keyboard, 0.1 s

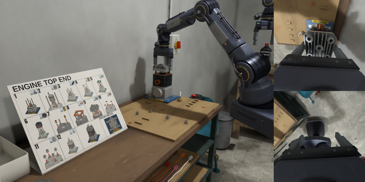R 726 88 1335, 0 100 0, 96 0 29, 110. L 158 241 1381, 0 100 0, -80 0 59, 94. Base. Camera 1298, 0 27 96, 100 0 0

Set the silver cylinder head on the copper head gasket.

L> f2 x13
